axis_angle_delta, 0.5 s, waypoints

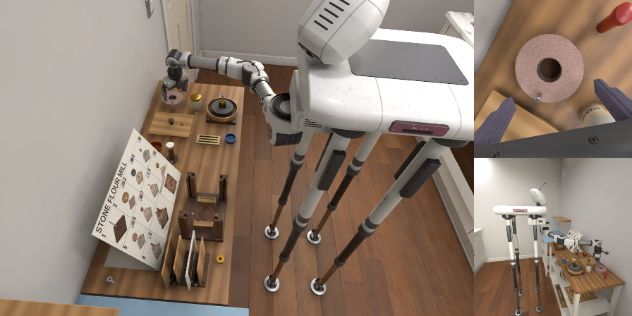R 740 -453 79, 12 -12 -99, -68 -73 1, 110. Base. Camera 387 745 1073, 1 -63 -77, -100 -8 5

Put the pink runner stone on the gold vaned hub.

position: 0.8 -0.7 -4.7; rotation: -0.06 -0.14 -0.99 0.5
base: 0.0 0.0 0.0
